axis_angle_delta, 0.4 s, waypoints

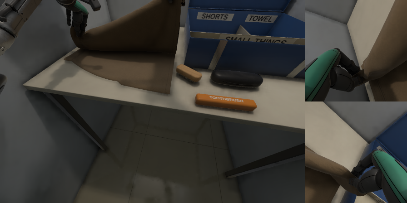R 766 -57 212, 1 0 -100, 99 -11 1, 0, tips 17 36 125, 21 52 126, 8 50 126, -12 47 122, -28 49 109. L 836 315 89, 8 45 -89, -99 11 -3, 1, tips 15 -35 125, 22 -51 126, 4 -52 126, -13 -48 122, -28 -49 109. Base. Head 0 22. Camera 290 0 264, 65 0 -76, 0 -100 0

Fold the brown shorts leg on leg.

right position: 0.0 0.0 0.0; gripper: 0.0; thumb: 0.3 3.7 -1.9; index: -0.2 -2.1 -1.0; middle: -0.3 -1.1 -0.6; ring: 0.0 0.0 0.0; little: 0.0 0.1 0.0
left position: 0.1 0.0 0.0; gripper: 0.0; thumb: 0.5 -3.8 -1.9; index: -0.4 2.3 -1.1; middle: 0.1 1.0 -0.5; ring: 0.0 0.0 0.0; little: 0.0 0.0 0.0
base: 0.0 0.0 0.0
